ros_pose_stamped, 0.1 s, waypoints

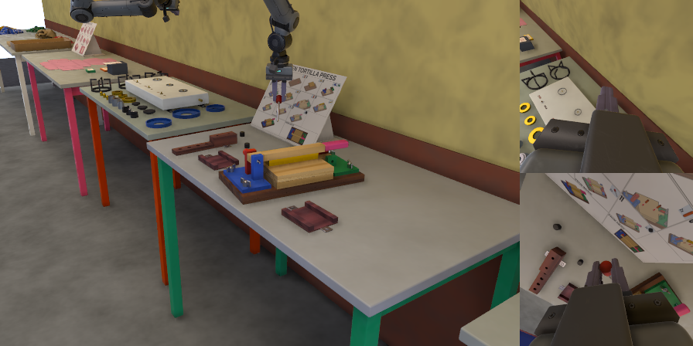R 331 -455 1005, 8 8 -99, 61 -79 -1, 21. L 535 408 1262, 80 43 -42, 48 -88 0, 0. Base. Camera -958 -1588 1407, 67 64 -38, 69 -72 0
right_pose: {position: {x: 0.3308, y: -0.4552, z: 1.0047}, orientation: {x: -0.945, y: -0.322, z: -0.052, w: 0.022}}
right_gripper: {position: 0.0206}
left_pose: {position: {x: 0.5349, y: 0.4080, z: 1.2617}, orientation: {x: -0.817, y: -0.207, z: -0.521, w: 0.134}}
left_gripper: {position: 0.0000}
base: {forward: 0.0000, left: 0.0000, turn_left: 0.000}

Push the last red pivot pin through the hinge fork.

right_pose: {position: {x: 0.3208, y: -0.4830, z: 1.0008}, orientation: {x: -0.933, y: -0.359, z: 0.010, w: 0.000}}
right_gripper: {position: 0.0000}
left_pose: {position: {x: 0.5352, y: 0.4084, z: 1.2621}, orientation: {x: -0.817, y: -0.207, z: -0.521, w: 0.134}}
base: {forward: 0.0000, left: -0.0001, turn_left: 0.000}
